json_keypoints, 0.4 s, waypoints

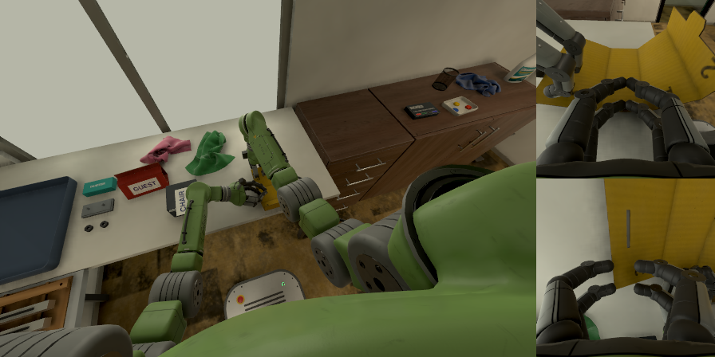R 570 -123 34, -9 0 -100, -100 -1 9, 25, tips 18 -22 132, 18 19 130, -18 19 130, -18 -22 132. L 462 -110 28, 0 -87 -49, -100 0 0, 0, tips 18 7 145, 18 -6 146, -18 -6 144, -18 7 144. Base. Head -18 58. Camera 98 -21 754, 50 -16 -85, -30 -95 0
{"right": {"points": [580.3, -123.0, 154.0, 592.2, -122.7, 32.5, 547.7, -123.1, 36.4], "thumb": [18.4, -21.9, 132.4], "index": [18.4, 18.7, 130.5], "middle": [-18.4, 18.9, 130.4], "ring": [-18.4, -21.9, 132.0]}, "left": {"points": [462.4, -6.0, 86.8, 452.4, -110.4, 27.6, 472.4, -110.4, 27.7], "thumb": [18.5, 7.0, 145.3], "index": [18.4, -5.8, 146.2], "middle": [-18.4, -6.0, 143.6], "ring": [-18.4, 6.7, 143.7]}, "base": [0.0, 0.0, 0.000], "head": [-0.308, 1.018]}

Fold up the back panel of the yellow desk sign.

{"right": {"points": [543.7, -123.1, 180.9, 564.3, -122.3, 61.1, 526.1, -122.6, 60.6], "thumb": [18.4, -15.2, 128.7], "index": [18.4, 18.8, 129.9], "middle": [-18.4, 18.3, 129.8], "ring": [-18.4, -15.7, 129.0]}, "left": {"points": [459.8, -5.4, 79.1, 449.4, -109.1, 18.9, 469.4, -109.2, 18.9], "thumb": [18.5, 4.4, 144.3], "index": [18.4, -2.2, 144.5], "middle": [-18.4, -6.9, 144.4], "ring": [-18.4, 6.3, 143.9]}, "base": [-0.1, 0.0, 0.000]}
